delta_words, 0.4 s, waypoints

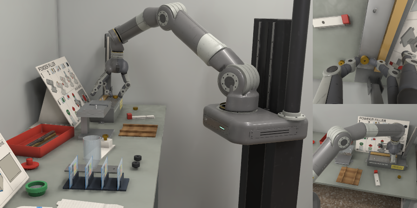R -195 392 1961, -5 100 -1, -99 -5 -9, 25, tips 0 -25 176, 30 108 170, 0 23 178, -30 106 170. Base. Camera 493, 0 22 98, 100 -2 0

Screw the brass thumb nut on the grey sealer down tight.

R down 1 ccw 47 open 5t500498500i500512491m500503500r500513491
